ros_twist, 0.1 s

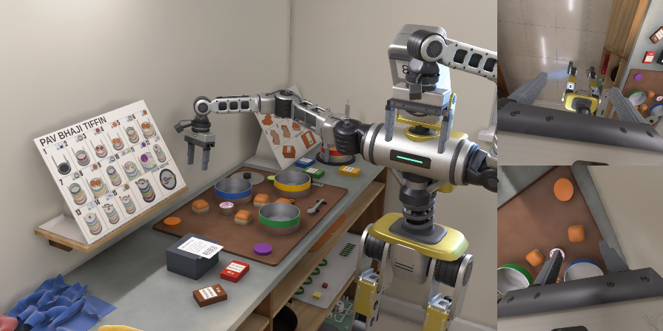R 197 -730 181, 16 -2 -99, -13 -99 0, 66. L 389 110 508, 0 0 -100, 0 -100 0, 110. Base. Camera 1520 526 928, -73 -57 -38, -61 79 0

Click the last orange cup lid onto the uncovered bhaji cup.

right_twist: {linear: {x: 0.191, y: 0.006, z: -0.122}, angular: {x: 0.01, y: 0.01, z: -0.77}}
right_gripper: {position: 0.066}
left_twist: {linear: {x: 0.000, y: 0.000, z: 0.000}, angular: {x: 0.00, y: 0.00, z: 0.00}}
left_gripper: {position: 0.110}
cmd_vel: {linear: {x: 0.000, y: 0.000}, angular: {z: 0.00}}
